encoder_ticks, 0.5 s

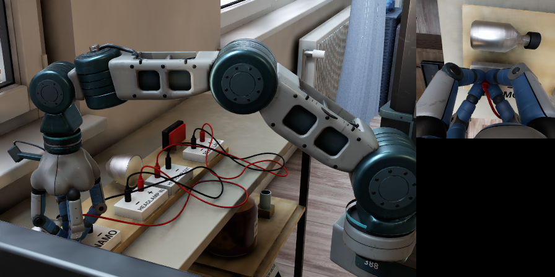R joints -1 63 49 54 -1 77 149, 469 -444 64, 1 0 -100, -87 49 -1, 7, tips 0 -13 155, 12 0 155, 0 13 155, -14 0 155. Torso joints 436. Base. Camera 1024 228 576, -76 -53 -37, -57 82 0
2033,2766,2605,2659,2035,2923,3743,7,0,-13,155,12,0,155,0,13,155,-14,0,155,436,0,0,2048

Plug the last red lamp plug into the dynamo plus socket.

2034,2763,2610,2662,2037,2920,3743,0,0,-4,150,-2,0,146,0,-2,146,2,0,147,436,0,0,2048
